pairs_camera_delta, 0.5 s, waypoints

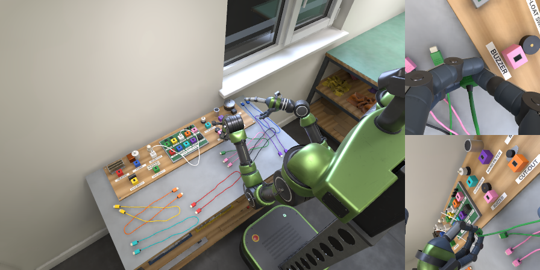R 277 -143 1325, -69 10 72, 64 54 54, 126, tips 0 -75 145, 12 74 146, -12 74 146. L 110 1 1361, -17 50 85, 5 -86 51, 0, tips 0 8 144, 12 2 142, -12 -16 148. Base. Camera 1995, -2 -61 -79

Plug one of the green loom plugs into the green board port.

R: position x=+0 y=+0 z=+0 thumb thumb_x=+0 thumb_y=+0 thumb_z=+0 index index_x=+0 index_y=+0 index_z=+0 middle middle_x=+0 middle_y=-1 middle_z=+0 | L: position x=-23 y=-34 z=-11 rotation rx=+7.6 ry=+23.5 rz=-26.1 thumb thumb_x=+0 thumb_y=-11 thumb_z=-4 index index_x=+0 index_y=+3 index_z=-2 middle middle_x=+0 middle_y=+23 middle_z=-11 | base forward=+0 left=+0 turn_left=+0.0
